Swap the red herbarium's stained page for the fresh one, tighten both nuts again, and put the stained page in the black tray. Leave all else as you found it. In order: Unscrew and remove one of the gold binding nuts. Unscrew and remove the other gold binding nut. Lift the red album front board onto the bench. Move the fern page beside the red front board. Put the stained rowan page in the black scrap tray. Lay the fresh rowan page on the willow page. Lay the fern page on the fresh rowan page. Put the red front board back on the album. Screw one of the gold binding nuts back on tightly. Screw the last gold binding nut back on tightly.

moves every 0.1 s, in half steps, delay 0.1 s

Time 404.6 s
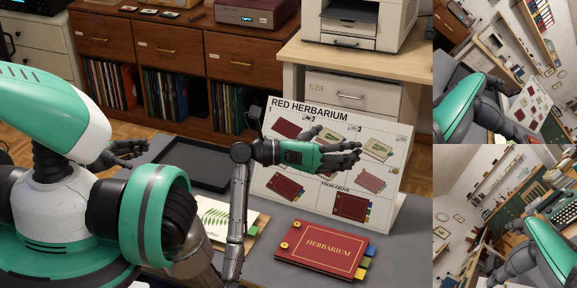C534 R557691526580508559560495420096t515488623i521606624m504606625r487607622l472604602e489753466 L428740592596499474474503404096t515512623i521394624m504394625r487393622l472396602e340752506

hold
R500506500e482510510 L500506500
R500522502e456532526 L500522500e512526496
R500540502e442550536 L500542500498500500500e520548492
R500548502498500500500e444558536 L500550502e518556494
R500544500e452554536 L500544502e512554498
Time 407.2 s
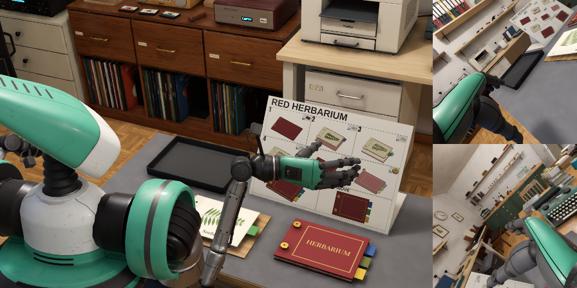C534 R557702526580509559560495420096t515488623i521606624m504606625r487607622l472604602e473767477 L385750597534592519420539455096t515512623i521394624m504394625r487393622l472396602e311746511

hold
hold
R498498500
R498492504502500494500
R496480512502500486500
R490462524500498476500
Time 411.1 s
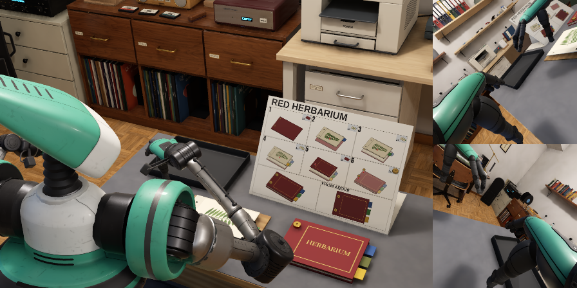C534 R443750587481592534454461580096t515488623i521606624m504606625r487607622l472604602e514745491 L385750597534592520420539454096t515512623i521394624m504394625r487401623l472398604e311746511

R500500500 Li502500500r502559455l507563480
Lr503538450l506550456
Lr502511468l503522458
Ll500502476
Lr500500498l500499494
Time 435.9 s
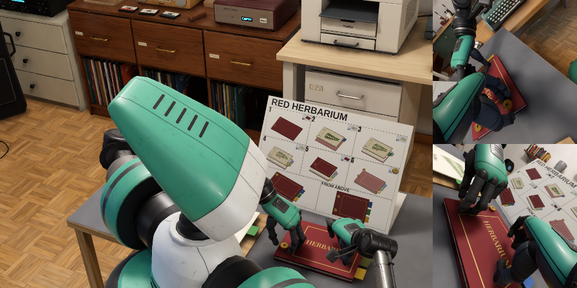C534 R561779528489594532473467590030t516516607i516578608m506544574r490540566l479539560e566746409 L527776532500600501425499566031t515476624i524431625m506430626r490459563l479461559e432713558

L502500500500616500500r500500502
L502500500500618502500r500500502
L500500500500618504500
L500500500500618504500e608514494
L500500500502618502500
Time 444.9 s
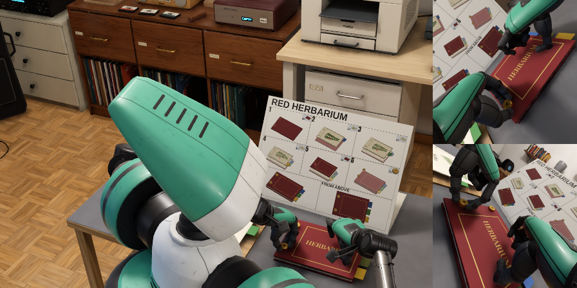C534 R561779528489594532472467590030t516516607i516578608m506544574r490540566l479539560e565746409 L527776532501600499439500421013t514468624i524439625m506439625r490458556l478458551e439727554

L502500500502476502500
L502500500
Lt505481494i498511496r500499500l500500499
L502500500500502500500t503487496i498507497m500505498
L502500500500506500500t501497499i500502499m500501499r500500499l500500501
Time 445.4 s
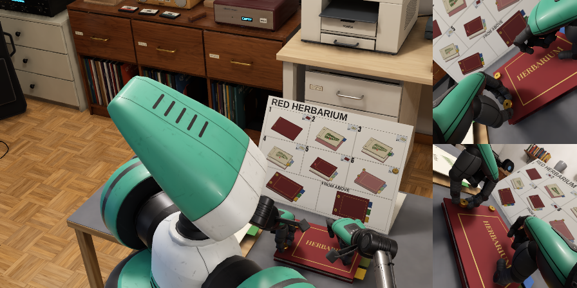C534 R561779528489594532472467590030t516516607i516578608m506544574r490540566l479539560e566746409 L527776532500600500454500411013t515468624i524439625m506439625r490458556l478458551e442730553

L502500500500520500500t500501500i500499500m500499500r500501500l500500501
L502500500500560502500t500501500i500499500m500499500
L500500500500596502500t500502500i500498500m500498500
L498500500498614500500t500502500i500497500m500498500
L498500500498614498500t500507500i500493500m500493500r500501502l501500501
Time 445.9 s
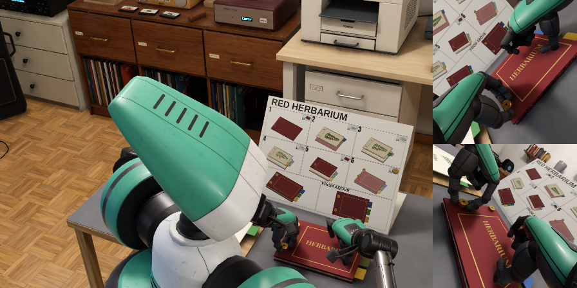C534 R561779528489594532473467590030t516516607i516578608m506544574r490540566l479539560e566746409 L528776532499600501418499443019t515470624i524437625m506436625r490458556l478458552e429717555

Rt501499500 L500498502498602498500t500506500m500493500r500501506l500500503
L502498504498592498500t500504500i500495500l501502505
L502498506500586498500m500499500l500501503
L502498506500584498500r500500502l501502504
L502500504498582498500r500500502
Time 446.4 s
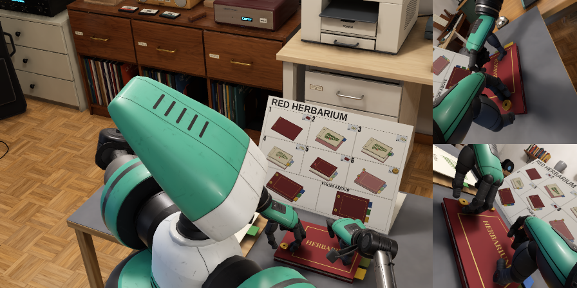C534 R561779528489594532473467590030t516516607i516578608m506544574r490540566l479539560e566746409 L527776532499600501403499525031t514476624i524430625m506430625r490459562l478460556e425710556

L502500502498590500500r500500502l501501503
L502500502498602500500r500500502
Rt500499500 L502500500500612500500r500500502e578538512
L502500500500616500500
L502500500500618502500r500500501
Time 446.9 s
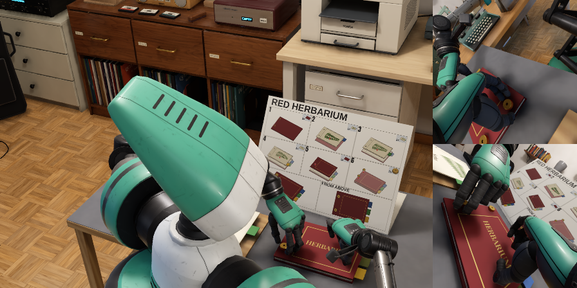C534 R561779528489594532472467590030t516516607i516578608m506544574r490540566l479539560e566746409 L527776532501600501457500590031t514476624i524430625m506430625r490460565l479461559e440718558

L502500500500618502500
L502500500500618502500e608516494
L502500502502618502500
L502498502502594504500
L500500502502550504500
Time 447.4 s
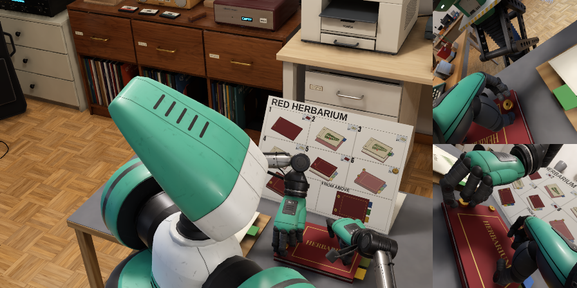C534 R561779528489594532473467590030t516516607i516578608m506544574r490540566l479539560e566746409 L528776532501600499555500584031t514476624i524430625m506430625r490460566l479461559e464722556

hold
hold
hold
L500500500502496500500t501494500i500505500m501505500
L500500498500492500500t501490500i500511500m501510500
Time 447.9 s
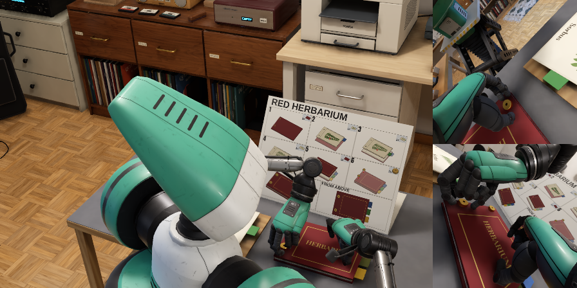C534 R561779528489594532472467590030t516516607i516578608m506544574r490540566l479539560e566746409 L528776532500600500565500576031t514476624i524430625m506430625r490460566l479461559e465722556

L500500498500490500500t501495499i499502500m500502499
L500500500500490500500t500499500i499501500m500501500
L500500500500490500500t500501500i500503500m500504500
L500500500500484500500t500493498i500506499m500505499r500500499l500500499
L500500500500450500500t501485496i499508498m499507498r500500497l500500498
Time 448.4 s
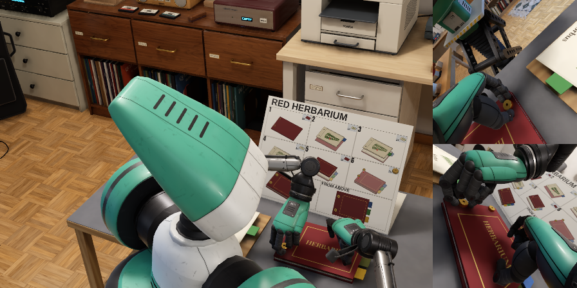C534 R561779528489594532473467590030t516516607i516578608m506544574r490540566l479539560e566746409 L528775531500600500558500582018t515471624i524438626m507438625r490460566l479461559e463722556

L500500502500410500500t502479493i498509497m499508496l501500497e430490510
L500500502498388500500r500500497
L500500500498384498500i499509497r500500497l501499497
L500498500500384498500m500508497
L500498498500386498500r500500497l500500498
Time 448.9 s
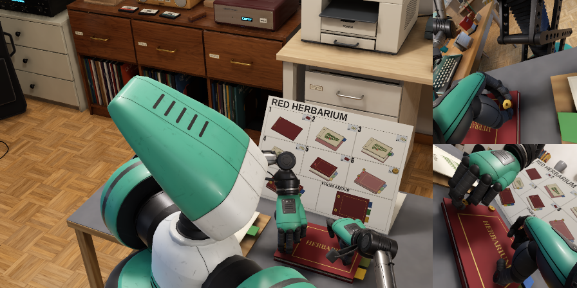C534 R561779528489594532473467590030t516516607i516578608m506544574r490540566l479539560e565746409 L528776532500600501479499598013t515468624i524439625m506439624r490460561l479460555e441719558

L500498498498392498500t503482494i498509497r500499497l500500498
L498500498498396498500
L500500498500404498500r500499498l500499498
L500500498500410500500
L500500496498414500500r499499498
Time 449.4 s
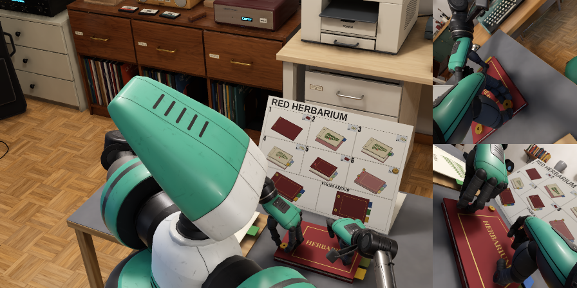C534 R561779528489594532473467590030t516516607i516578608m506544574r490540566l479539560e565746409 L527776532499600501410499543013t514468624i524440625m506439625r490459558l479460553e425710556

L500500496498412500500
L500500496500410500500l500499499
L500500496502404500500
L502500496502394500500
L502500498502386500500e570580498
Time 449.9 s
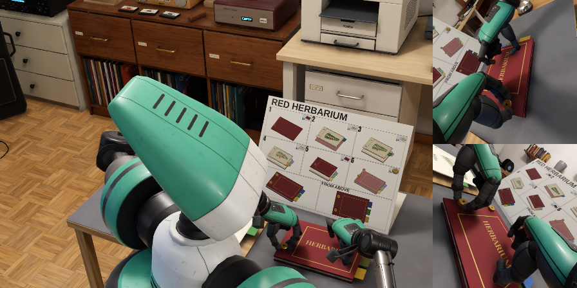C534 R561779528489594532473467590030t516516607i516578608m506544574r490540566l479539560e565746409 L527776532499600500407499464013t514467624i524439625m506439625r490458556l478459551e427716555

L502500500502384500500
L502498498502408500500
L502498498502452500500
L502500498502486502500
hold
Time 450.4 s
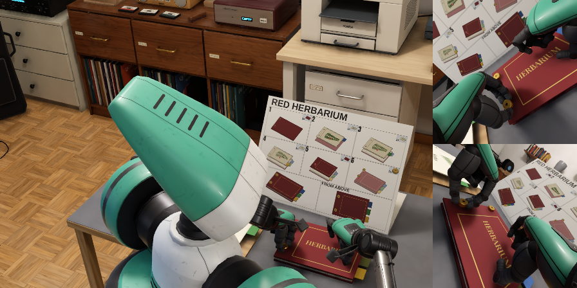C534 R561779528489594531473467590030t516516607i516578608m506544574r490540566l479539560e566746409 L527776531501600500454500411013t514468624i524439625m506439625r490458556l478459551e441731553

hold
L502498500500504500500t502491497i499505498m500505498r500499500
L502498500500514500500t501500500i500501500m500501500r500500499
Rt501500500 L502500500500552500500t500501500i500499500m500499500r500501500
L500500500500592500500t500501500i500498500m500498500r500501500
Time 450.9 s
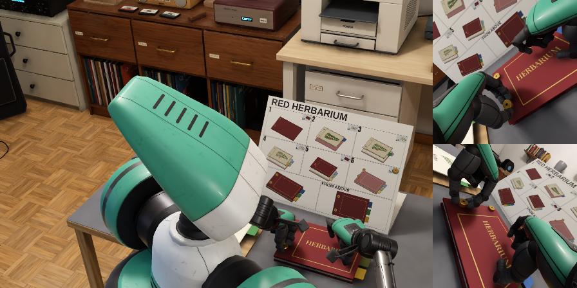C534 R561779528489594532473467590030t516516607i516578608m506544574r490540566l479539560e566746409 L528776531500600500447500415016t515469624i524439625m506438625r490458556l478459551e438727554

L498500500500614500500t500501500i500497500m500498500
L498500500498616500500t500502500i500497500m500497500r500499500
L500498502498604500500t500506500i500494500m500494500r500501502l500500502
L500498502498592498500t500505500m500493499r500501506l500501503
L500500504498584498500m500496500r500501504l501502506
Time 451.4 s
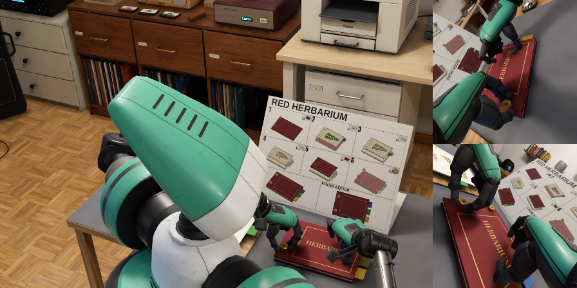C534 R561779528489594531473467590029t516516607i516578608m506544574r490540566l479539560e566746409 L527776531499600501400499492026t515473624i524433625m506432625r490459557l478459552e424710555

Rt500499500 L502500504498582498500m500499500r500500503
L502500506500584498500r500499504l500500503
L502500504500590498500m500501500l500500502
L502500502498600500500l500500502
L504500500498608502500r500500502e576538512
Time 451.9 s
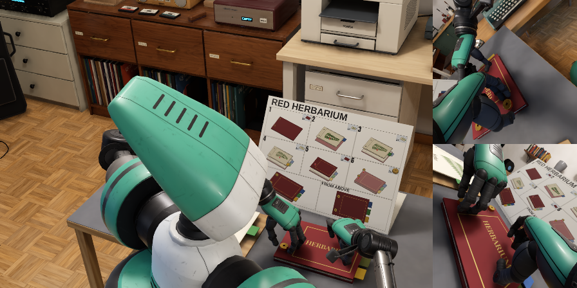C534 R561779528489594531472467590030t516516607i516578608m506544574r490540566l479539560e566746409 L527776532500600501423500563030t515475624i524431625m506430625r490459564l478460558e430714557

L502500500500614502500
L502500500500618500500r500501501
L502500500500620502500
L502500500500620502500
L500500500502618502500e602508492
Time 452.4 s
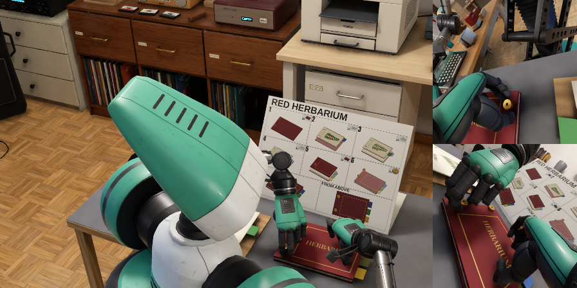C534 R561779528489594531473467590030t516516607i516578608m506544574r490540566l479539560e566746409 L528775532501600500513500599030t515475624i524431625m506430625r490460566l478460559e455722557

L500500500502600502500
L500498502502558504500
L500500502502522504500
hold
hold
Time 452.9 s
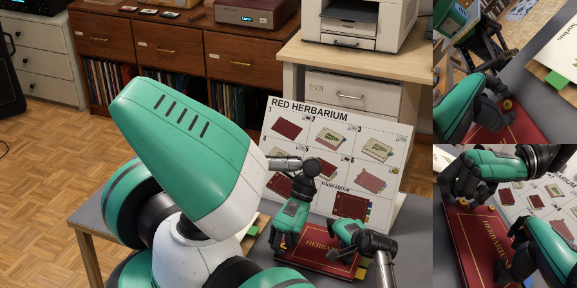C534 R561779528489594531473467590030t516516607i516578608m506544574r490540566l479539560e566746409 L528775531500600499565500576030t515475624i524431625m506430625r490460566l478460559e465722555

L500500500502496500500t500497500i500504500m500504500
L500500500500492500500t500491500i500510500m500510500
L500500502500490500500t500498500i499501500m500501500
L500500502500488500500t501491498i499504499m500504498r500500498l501500499
L500500500500490500500t500502500i500503500m500504500r500500501l501501500
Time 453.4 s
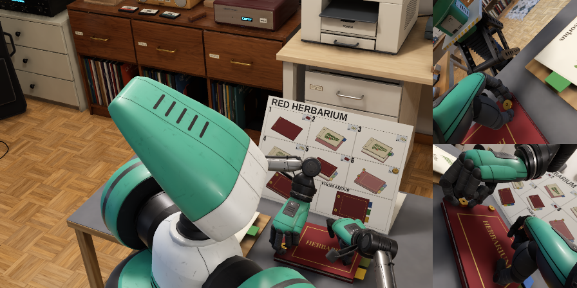C534 R561779528489594532473467590030t516516607i516578608m506544574r490540566l479539560e566746409 L528775532500600500561500579020t515470624i524436625m506436625r490460566l478460559e464722556

L500500500500484500500t501496499i500505499m500504499r500499500
L500500500500448500500t501489497i499506498m500505498r500499498l500500498
L500502502500410500500t502481494i498508497m500507497r500500497
L500500502498390500500r500500497l501500497e408484510
L500500500498386500500i499508498r500500497l501499498
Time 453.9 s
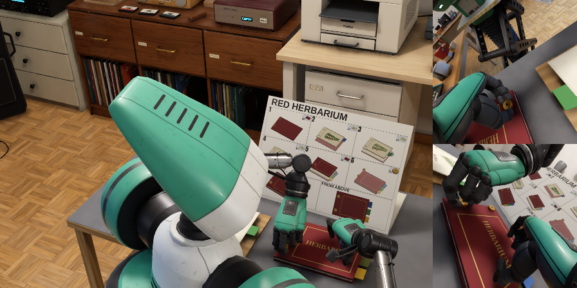C534 R561779528489594532473467590030t516516607i516578608m506544574r490540566l479539560e566746409 L528776532500600501520499598014t515468623i523439625m506439624r490459563l479461557e452721557

L500500500498384500500m500508497r500500497l501499498
L500500500500384498500r500500497l500500498
L500500500500390498500r500500497l500500498
L500500500500396498500
L500500500498402498500m499508497r500499497l500499498
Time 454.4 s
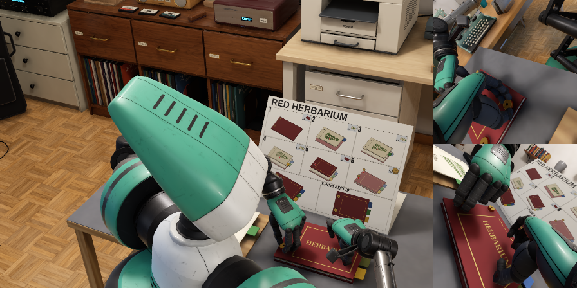C534 R561779528489594532473467590030t516516607i516578608m506544574r490540566l479539560e566746409 L527776532499600501429499570014t515468623i524439625m507439625r490459559l479460554e429713557

L500500498498410498500
L500500498500414500500
L500500496500414500500t503484495r499499499l500499499
L500500498500410500500
L500500498500404500500
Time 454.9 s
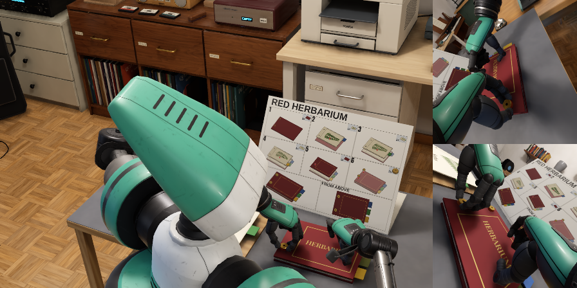C534 R561779528489594532473467590030t516516607i516578608m506544574r490540566l479539560e566746409 L527776532499600500400499498014t515467623i524439625m506439625r490458557l478459552e424711555

L502500498500394500500
L502500498502386500500
L504500500502384500500e594598488
L502500500502408502500
L502500500502452502500
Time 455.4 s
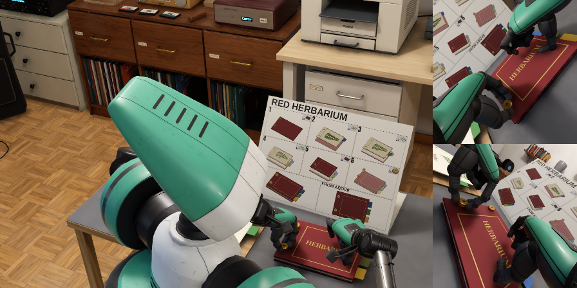C534 R561779528489594532472467590030t516516607i516578608m506544574r490540566l479539560e566746409 L527775531501600499443500418014t515468623i524439625m506439625r490458556l478458551e439729553

hold
hold
L502500500500504502500t502487496i499506498m500506497r500499499
L502500500500514502500t501496499i500502499m500502499r500499500
L502500500500552502500t500501500i500499500m500499500r500501500
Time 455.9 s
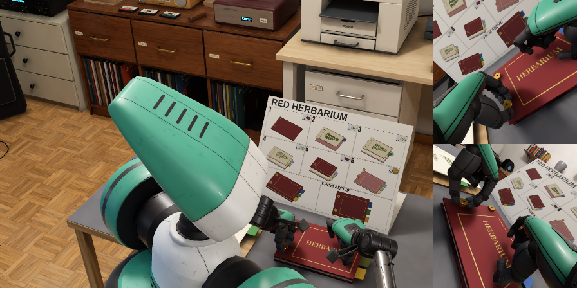C534 R561779528489594532473467590030t516516607i516578608m506544574r490540566l479539560e566746409 L527775531501600500452500412014t515468624i524439625m506439625r490458556l478458551e440730553

L500500500500592500500t500501500i500499500r500501500
L498500500500614500500t500502500i500498500m500498500
L498500500498616500500t500502500i500497500m500498500
L500500500498604500500t499505500i500493500m500494500r500500502l500501501
L500498502498592498500i500494500m500494500r500501504e478454502
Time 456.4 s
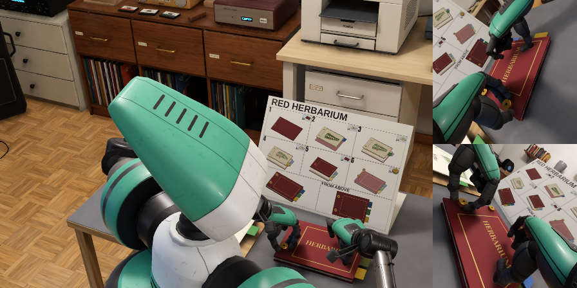C534 R561779528489594532473467590030t516516607i516578608m506544574r490540566l479539560e566746409 L527776531499600500403499476020t516471624i524436625m506436625r490458556l478458551e425712555

L500500504498584498500l501502505
L502498506498582498500m500498500r500501506l500500504
L502500504498584498500l500501503
L502500502500590498500r500500504l500500502
L502500500500600500500r500500502
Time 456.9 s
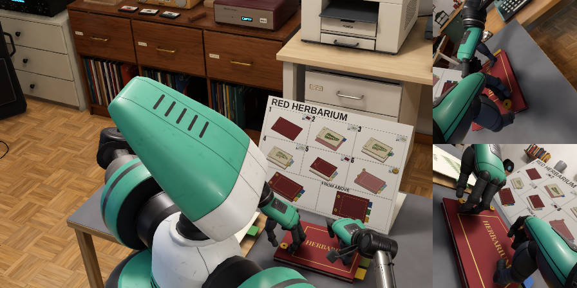C534 R561779528489594532473467590030t516516607i516578608m506544574r490540566l479539560e566746409 L527776532500600501413499549029t515475624i524431625m506430625r490460564l478460556e427711557

L502500500498610500500r500500502l501500502
L502500500498616502500e592540510
L502500500500618502500l500500502
L502500500500618502500l500500501
L502500500500618502500e608514496
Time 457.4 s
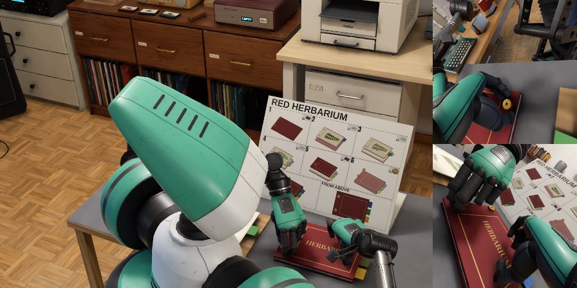C534 R561779528489594531473467590030t516516607i516578608m506544574r490540566l479539560e566746409 L527775532501600500493500600030t515475624i524431625m506430625r490460566l478460559e449720558

L502500500502618502500
L502498500502602502500
L500500500502560504500
hold
hold
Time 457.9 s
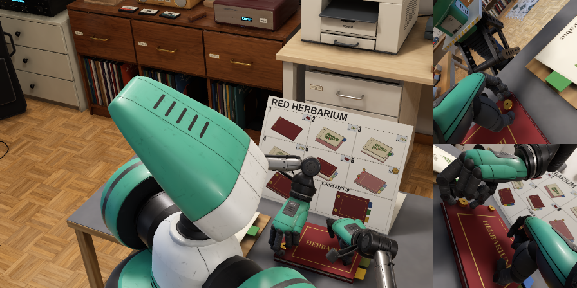C534 R561779528489594532473467590030t516516607i516578608m506544574r490540566l479539560e566746409 L528775531501600499565500576030t515475624i524431625m506430625r490460566l478460559e465721556

hold
L502500500500496500500t500497500i500504500m500504500
L502500500500492500500t500492500i500510500m500509500
L500500500500490500500t500499500i499501500m500501500
L500500500500490500500t501492499i499503499m500503499r500500498l501500499
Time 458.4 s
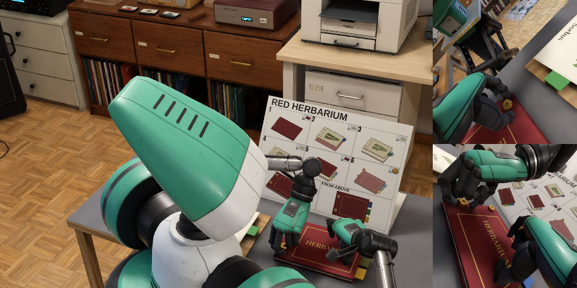C534 R561779528489594532473467590030t516516607i516578608m506544574r490540566l479539560e566746409 L528775531500600500562500578019t515471624i524437625m506436625r490460566l478460559e465721556

L500500500500490500500t500499500i500504500m500503500r500500501l501501501
L500500500500482500500t500498500i500504500r500500501
L500502500500448500500t500504501i500499501m500504501r500500501e462492508
L500502502500412500500t501496499i499501499m500501499
L498500502498390500500t502487497i499506498m500503498r500500497l500500498
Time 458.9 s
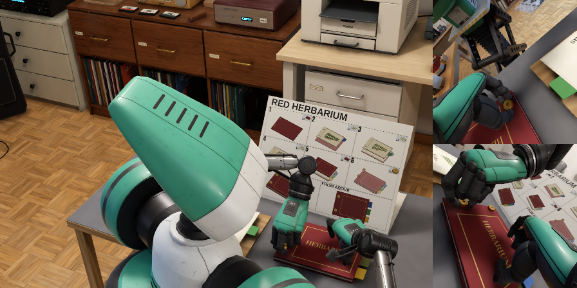C534 R561779528489594532473467590030t516516607i516578608m506544574r490540566l479539560e565746409 L528775531500600501538499592018t515471624i524437626m506439626r490460566l479461560e457720557

L498500502498384500500t502480494i499510497m500507496
L500500500498384498500r500500497l501500497
L500498500500386498500t503482494i498509497m500509496r500500497l501499497
L500498498500390498500i498509497r500500497
L500498498498396498500r500500497l500500498
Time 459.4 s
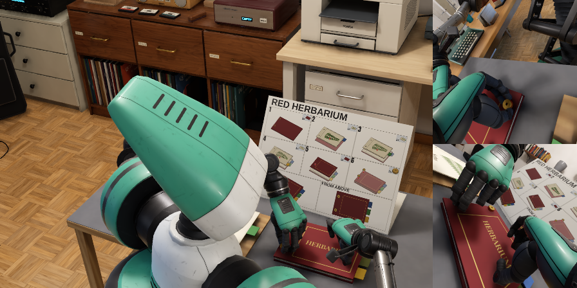C534 R561779528489594532473467590030t516516607i516578608m506544574r490540566l479539560e565746409 L527776532499600501443499582014t514468624i524439625m506439624r490460562l479461556e433714557

L500498498498404498500r500500497l500500498
L500498498498412498500
L500498498500416500500r500499497l500499498
L500500496500418500500
L500500496500416500500
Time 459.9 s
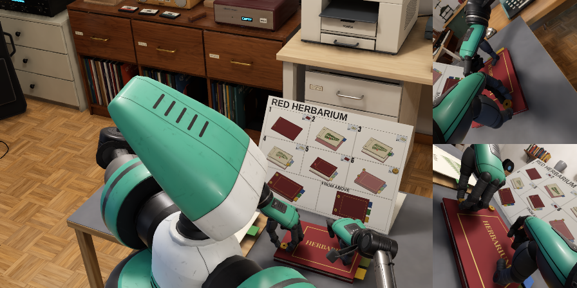C534 R561779528489594531473467590030t516516607i516578608m506544574r490540566l479539560e565746409 L527776532499600500401499515013t514468624i524439625m506439624r490460558l479460553e424709556

L500500496500410500500r500499499l500499499
L502498498500400500500e538546504
L502498498502390500500
L504498498502384500500t504482494m499509497r499499499l500499499
L504498498502396500500
